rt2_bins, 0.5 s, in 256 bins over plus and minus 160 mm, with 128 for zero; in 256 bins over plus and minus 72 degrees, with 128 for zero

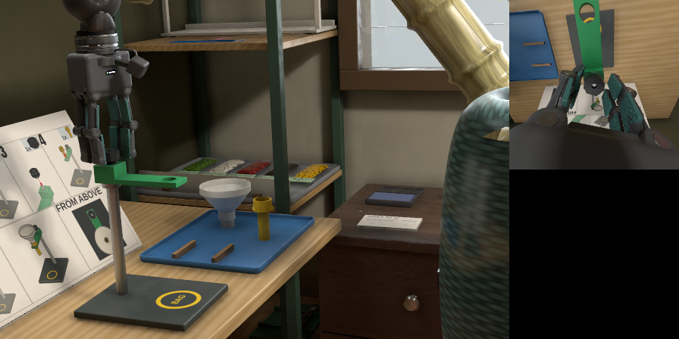R 669 184 251, 0 0 -100, 31 95 0, 42. Camera -51 1120 487, 44 -87 -24, -90 -44 -5

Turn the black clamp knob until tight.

0 128 128 129 129 127 221 159
